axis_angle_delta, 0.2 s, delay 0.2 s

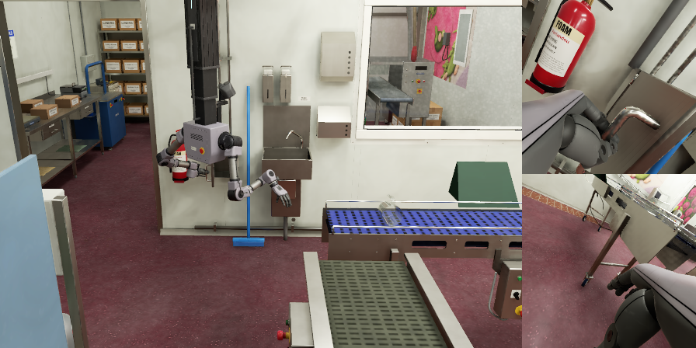R 319 -439 802, 8 -5 -100, 1 -100 5, 96, tips 15 -12 123, 26 105 124, 5 106 125, -16 106 122, -40 102 103. L 435 494 793, 89 -31 -35, -33 -94 -1, 0, tips 14 -43 123, 21 -51 125, 5 -49 125, -12 -58 122, -29 -51 109. Base. Camera -2128 -2422 2116, 70 63 -33, 67 -74 0

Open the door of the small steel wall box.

right position: 0.0 0.0 0.0; rotation: -0.99 -0.02 -0.17 0.1
left position: -2.6 4.5 0.0; rotation: -0.07 0.00 -1.00 7.0; thumb: 0.7 -3.1 -1.6; index: -0.2 2.0 -1.0; middle: 0.0 0.9 -0.5; ring: 0.0 0.6 -0.2; little: 0.0 0.4 -0.2
base: 0.0 0.0 0.0
